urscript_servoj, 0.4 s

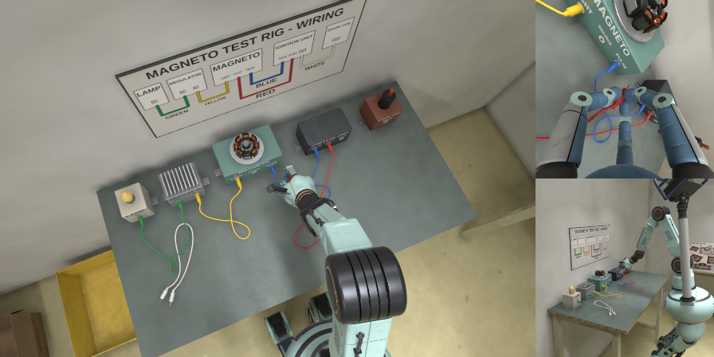R joints 13 14 134 -24 -23 75, 487 -87 952, 70 -3 -71, 32 -88 36, 7, tips 0 -13 146, 7 4 144, -11 7 146. Torso joints 259. Base. Camera 179 115 2003, 29 -13 -95, -38 -93 1
servoj([0.2346, 0.2498, 2.3429, -0.4170, -0.4048, 1.3153])
rq_move(242)
set_thumb([0.000, -0.013, 0.146])
set_index([0.007, 0.004, 0.144])
set_middle([-0.011, 0.007, 0.146])
set_torso([0.259])
set_base([0.000, 0.000, 0.0000])

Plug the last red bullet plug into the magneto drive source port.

servoj([0.1485, 0.2897, 2.2447, -0.3695, -0.3386, 1.3149])
rq_move(247)
set_thumb([0.000, -0.011, 0.144])
set_index([0.008, 0.004, 0.144])
set_middle([-0.010, 0.003, 0.145])
set_base([0.000, 0.000, -0.0001])
